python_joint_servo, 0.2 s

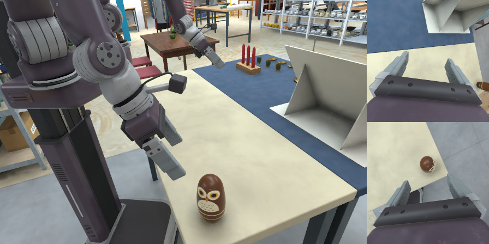R joints 36 23 21 118 87 19 47, 408 -353 203, 41 10 -91, 23 -97 -1, 94. L joints 21 5 61 96 -49 -30 -134, 480 256 195, 66 -15 -73, 12 -95 30, 94. Torso joints 845. Base. Camera 509 -697 487, -19 84 -51, 98 16 -10
right.servo_j([0.633, 0.407, 0.369, 2.053, 1.513, 0.332, 0.823])
right.gripper.move(0.094)
left.servo_j([0.358, 0.094, 1.067, 1.676, -0.857, -0.518, -2.347])
left.gripper.move(0.094)
torso.move(0.845)
base.move(0.000, 0.000, 0.000)

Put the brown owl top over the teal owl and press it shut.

right.servo_j([0.633, 0.407, 0.368, 2.053, 1.511, 0.332, 0.824])
left.servo_j([0.358, 0.092, 1.068, 1.677, -0.857, -0.518, -2.348])
